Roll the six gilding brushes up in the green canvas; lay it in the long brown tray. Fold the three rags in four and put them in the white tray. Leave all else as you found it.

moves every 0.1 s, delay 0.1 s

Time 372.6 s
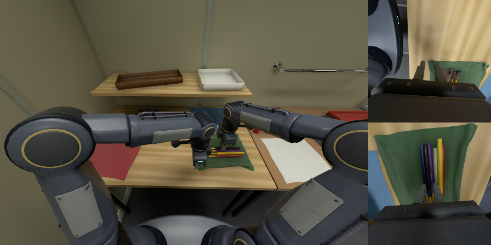C542 R546627343500600500502500400019e572539275 L510621316499600500500500600024e445537282 E500542

R500495499
hold
R500499499
hold
R500498499500500500507 L499500499500500499503
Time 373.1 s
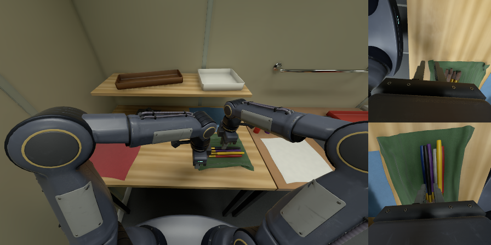C542 R546625343500600500502500400019e572539274 L510621316499600500500500600024e445537282 E500542

R504496496
R508492492 L500499499
R512491487500501500500
R515491484
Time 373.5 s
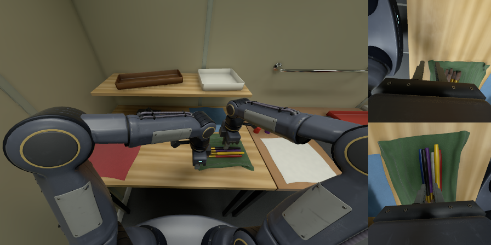C542 R549623340500600500502500400026e573538270 L510621316500600500500500600027e445537282 E500542

R516493483500501500500
R515495483
R513497485 L502500500
R512499485 L505500500
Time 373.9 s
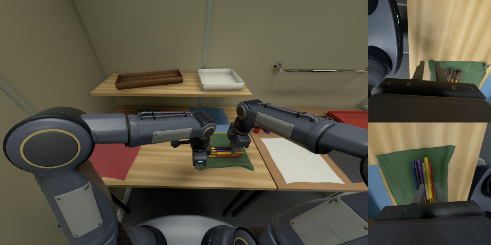C542 R556621334499600500501500400026e575536262 L511621316500600500500500600027e445537282 E500542

R512499484 L510501500
R511500484 L513501500
R511500484 L515501501
R510501484 L516501501
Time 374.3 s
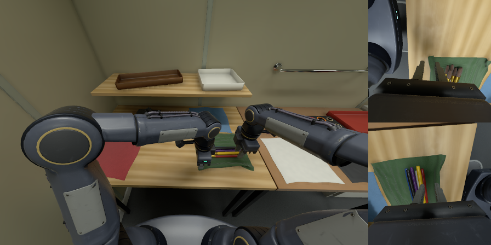C542 R561621327499600500501500400026e576536254 L516622317500600500500500600027e449539284 E500542

R510502484 L516500501
R509502485 L514501500
R507502487 L512501500
R505502490 L510500500
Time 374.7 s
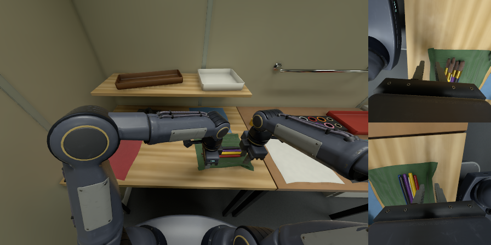C542 R565622321499600500501500400026e576536248 L522623317500600500500500600027e454540287 E500542

R503501493 L506500500
R502500495 L503500500
R501500497
L500499499
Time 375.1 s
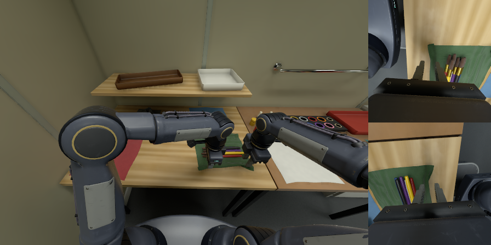C542 R566623319499600500501500400026e576536246 L524623318500600500500500600027e456541288 E500542

hold
hold
R499502500500501499497 L499503500500500500494
R500506501 L498506501
R500511502500500500500 L498511502
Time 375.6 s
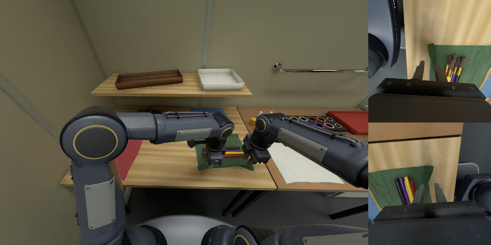C542 R566623319500600500500500400026e576536247 L525624318500600500500500600027e456541288 E500542

R500513502 L498513503
R500513502 L498514502
R500512501 L498513501
R500512500 L499511500
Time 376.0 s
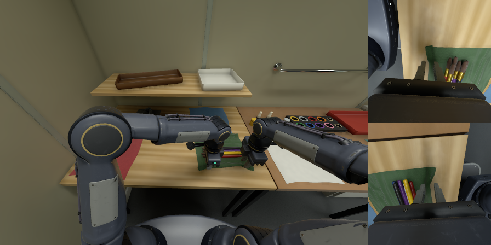C542 R566630321500600500500500400023e576536251 L524630319500600500500500600021e457542290 E500542

R500510500 L500510500
R499508500 L500508499
R499507499 L499507499
R499505499 L499505499
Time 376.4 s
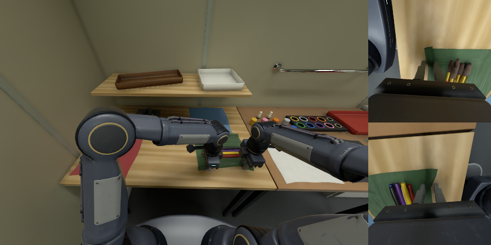C542 R566634321500600500500500400023e576536254 L524634319500600500500500600021e458543291 E500542

R499502499 L499503499
R499501499 L499501499
hold
hold
R500500499500500500497 L499501499500500500497
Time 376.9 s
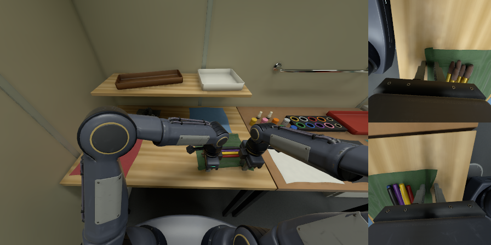C542 R566635321500600500500500400023e576536254 L524635319500600500500500600021e459543291 E500542

hold
hold
R499500499500500500497 L499501499500500500497
hold
R499500499499500500497 L499501499500500501497
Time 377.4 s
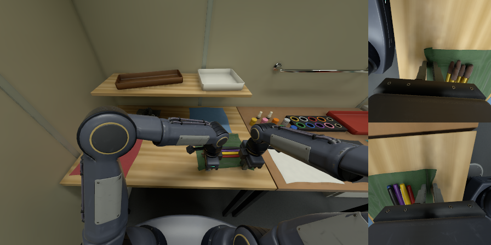C542 R567635321500600501500501400017e576536254 L524635319500600500500500600015e458543291 E500542

hold
R499500499500500500497 L499501499500500500497
hold
R499500499500500500497 L499501499500500500497
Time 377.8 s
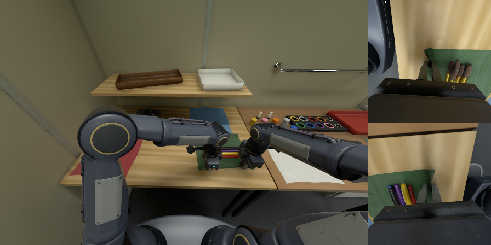C542 R567635321500600500500500400011e576536254 L524635319500600500500500600009e459543291 E500542

hold
R499500499500500500497 L499501499499500500497
hold
L499501499
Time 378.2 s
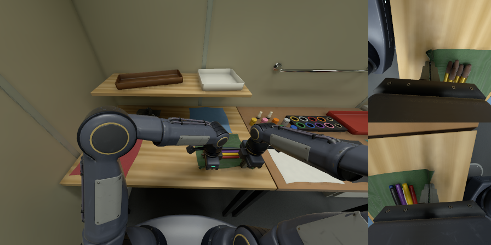C542 R566635321500600500500500400002e576536254 L524635319500600500500500600002e459543291 E500542

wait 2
L499501499500500500507
L499500499
R500499499 L499499499
R500498500 L499498500
R499497500 L499497500
R499496500 L499496501
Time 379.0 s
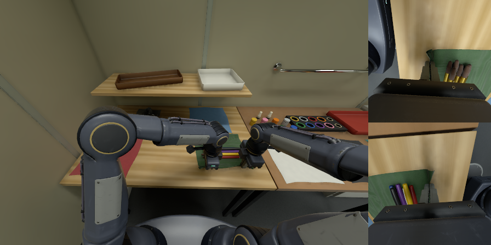C542 R567635321500600500500500400002e576536254 L524635319500600499500501600002e458543291 E500542

R499495501 L500495501
R499495501 L500494501
R499495501 L499494501
R500494501 L499493501
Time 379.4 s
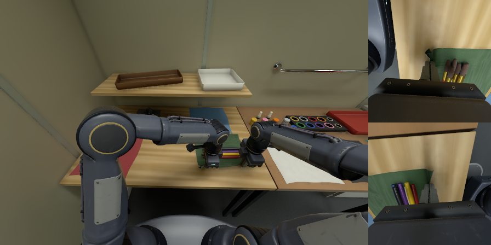C542 R566633322500600500500500400002e576536254 L524632320500600499500501600002e458543291 E500542

R500494502 L499493502
R499493502 L499493503
R499493502 L499493503
R499493503 L499492503
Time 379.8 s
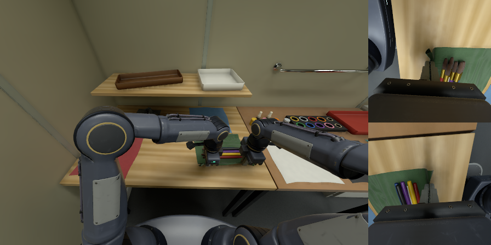C542 R566630323500600500500500400002e576536253 L524630321500600499500501600002e457543291 E500542

R499494503 L500493503
R499494503 L499494503
R500494503 L499494504
R499494503 L499494505
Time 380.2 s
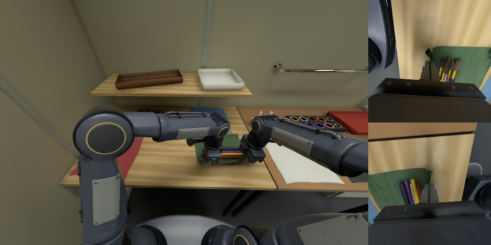C542 R566628324500600500500500400002e576536254 L524627323500600499500501600002e457543291 E500542

R499494504 L499494504
R499495504 L499495504
R499495504 L500495505
R499495504 L499495505
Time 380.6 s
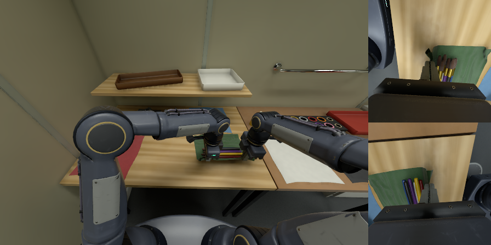C542 R566626326500600500500500400002e576536255 L524625325500600499500501600002e457543291 E500542

R499496504 L499495505
R499497505 L499496505
R500497505 L499497505
R500497504 L499497505
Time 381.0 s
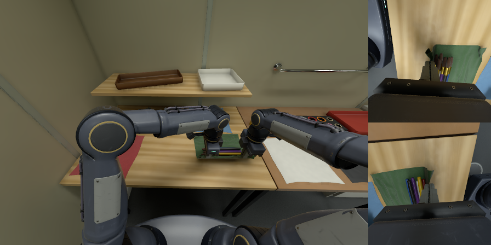C542 R566625329500600500500500400002e576536257 L524623328500600499500501600002e457544292 E500542

R499497504 L500497505501500500500
R499498504 L500497505
R499498504 L499498505
R499498504 L499498505
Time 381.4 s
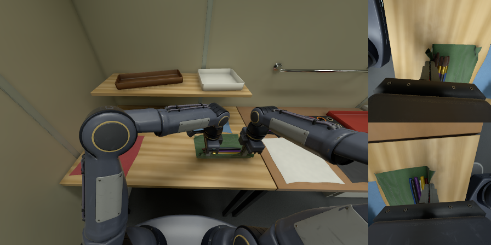C542 R566624331500600500500500400002e576536258 L524622330500600500500500600002e458544293 E500542

R499498505 L499498505
R500498505 L499498505
R500498504 L499499505
R499499503 L499499504
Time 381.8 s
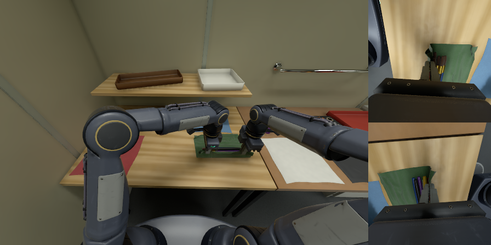C542 R566623333500600500500500400002e576537260 L524622333500600500500500600002e458545294 E500542

R499499504 L499499504
R499499504 L499499504
R499499503 L499499504
R499499503 L499499504
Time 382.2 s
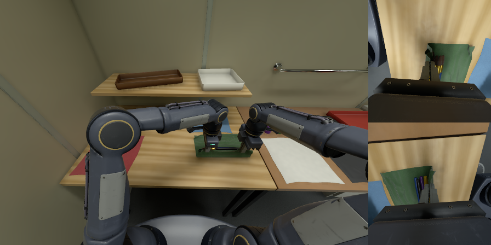C542 R566623335500600500500500400002e576537262 L524622335500600500500500600002e459546295 E500542

R499499503 L499499504
R500500503 L499500504
R500500503 L499500503
R499499503 L499500503
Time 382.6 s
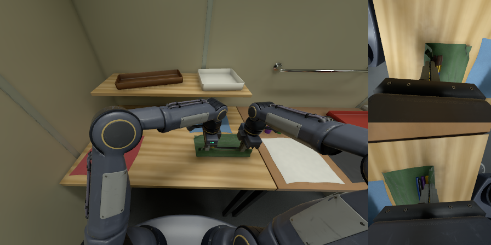C542 R567623336500600500500500400002e575537264 L524622337500600500500500600002e459546296 E500542

R499499503 L499499503
R499499503 L500499503
R499499502 L500499503
R499499502 L499500502
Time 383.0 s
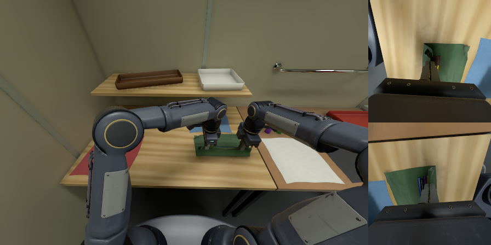C542 R566623338500600500500500400002e575537265 L524622339500600500500500600002e460547297 E500542

R499499502 L499500501
L499499501
R500499500 L499499501
hold
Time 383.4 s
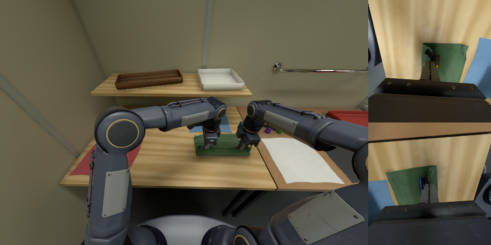C542 R566623339500600500500500400002e575538266 L524622340500600500500500600002e460547297 E500542

hold
hold
R499500500498500500500 L500500500499500500500
R499500500497500500500 L500501500497500500500
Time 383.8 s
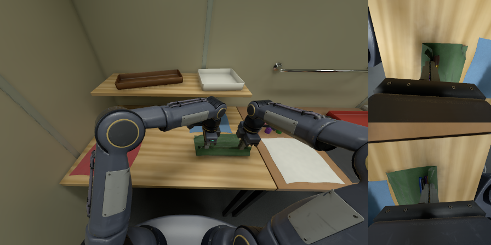C542 R567623339500600500500500400002e575538266 L524622340500600500500500600002e460547297 E500542

R499501500495500499500 L499502500496500500500
R499501500494500499500 L498502500495500500500
R499502500492500500500 L499502501494500500500
R499502500492500500500 L499503501493500500500
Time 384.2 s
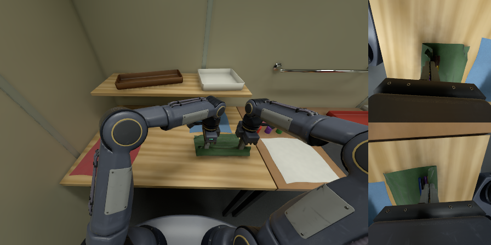C542 R566624339500600492500492400002e575539272 L524623340500600493500507600002e461550300 E500542

R500502500492500500500 L500503501493500500500
R499502500491500500500 L499503501493500500500
R499502501491500500500 L499503500492500500500
R499501501491500500500 L499503500491500500500
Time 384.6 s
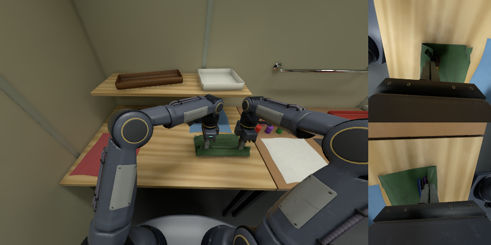C542 R566625340500598479500479402002e574542280 L524625341500598483500517598002e463554305 E500542

R500501500492500500500 L499503501490500500500
R500501500492500500500 L499503501490500500500
R499501500493500500500 L499502500491500500500
R499500500495500499500 L499501499493500500500
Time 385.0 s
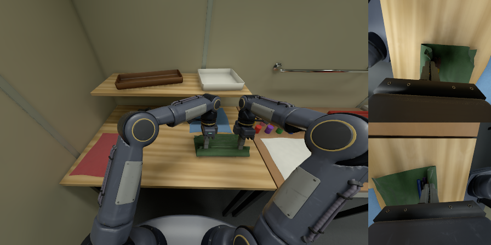C542 R566626340500594467500467406002e574545287 L524626341500595468500532595002e465560310 E500542

R499500499497500499500 L499501499495500500500
R499499499498500500500
L499500499499500500500
hold
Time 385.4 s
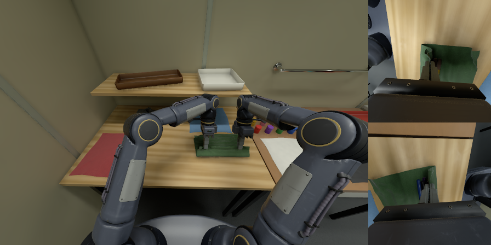C542 R566626340500593463500463407002e573546288 L524627341499593463500537593002e466562311 E500542

hold
R499500499503500500500 L500499500503500499500
R499500499506500500500 L500499500507500499500
R500499499511500500500 L499499499511500500500
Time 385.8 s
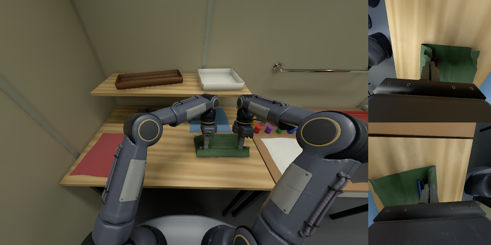C542 R566627340500594465500465406002e574545286 L524627342500594465500535594002e465561310 E500542

R500499499515500500500 L499500499514500500500
R499499499516500500500 L499500499516500500500
R499499499515500500500 L499499499516500500500
R499499500513500500500 L499499499513500500500
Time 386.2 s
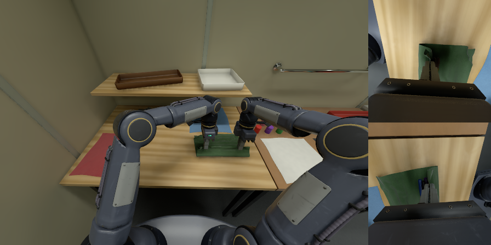C542 R566627340500599485500485401002e575540275 L524627341500599485500515599002e462553303 E500542

R499499500511500500500 L499500499510500500500
R499500499507500500500 L499500499507500500500
R499500499504500500500 L499499499505500500500
hold
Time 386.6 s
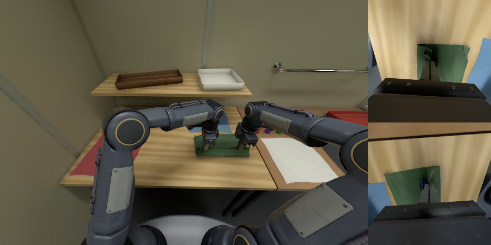C542 R566627341500600499500499400002e575538269 L524627342500600498500502600002e461549299 E500542

hold
hold
R499499499501500500511 L499500500500500500511
hold
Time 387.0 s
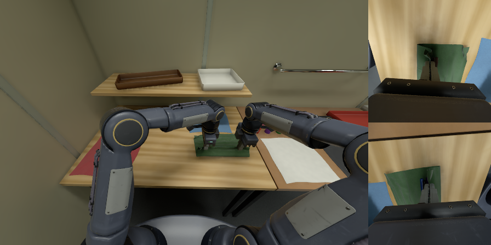C542 R566627341499600500500500400002e575538268 L524627342500600500500500600002e461549299 E500542

hold
hold
hold
hold
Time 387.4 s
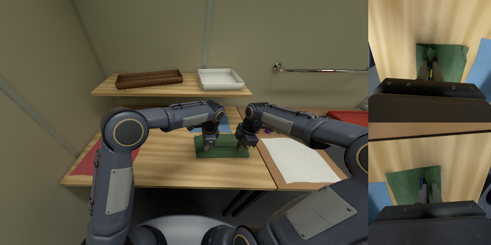C542 R566627341499600500500500400013e575538268 L524627342500600500500500600013e461549299 E500542

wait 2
R499499500
R499499501 L500499500501500500500
R499499502 L500499502
R500499503501500499500 L499500503501500500500
R500500504502500499500 L498500504502500500500
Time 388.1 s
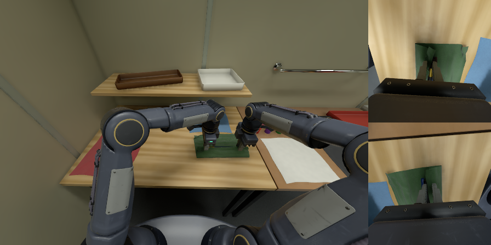C542 R566627342500600501500501400013e575538269 L524627343500600501500499600013e461549299 E500542

R499500504 L499499504
R499499504501500500500 L500499504502500500500
R499499505502500500500 L499500504
R499499505 L499500504501500500500
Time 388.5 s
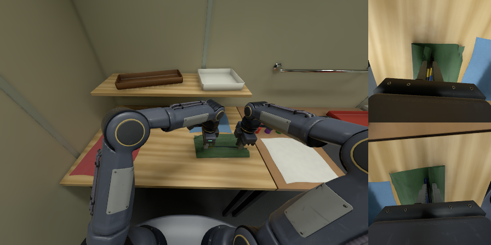C542 R566627344500600503500503400013e575539270 L524627345500600503500497600013e462549299 E500542

R499499505501500500500 L499499505502500500500
R500499505501500500500 L499499505
R500500505502500500500 L499499504
R499500505 L499500504
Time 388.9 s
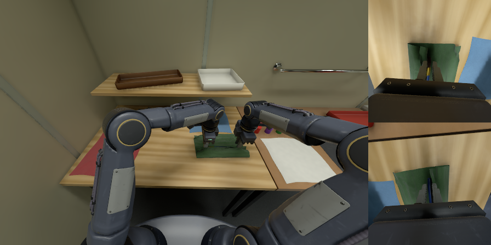C542 R567627347500600505500505400013e575539271 L524627347499600505500495600013e462550300 E500542

R499499505 L499499505
R499499506 L499499506
R499499506 L499499505
R499499506 L500500505
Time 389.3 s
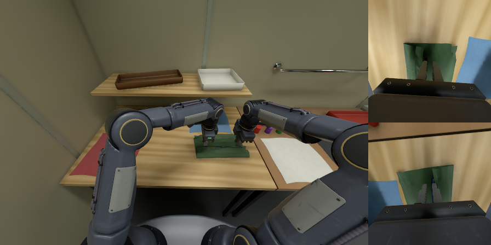C542 R566627349500600505500505400013e575540274 L524627350499600505500495600013e463551301 E500542

R499499505 L500499505
R499499504 L499499504
R499499503 L499499502
R499499502 L499499501
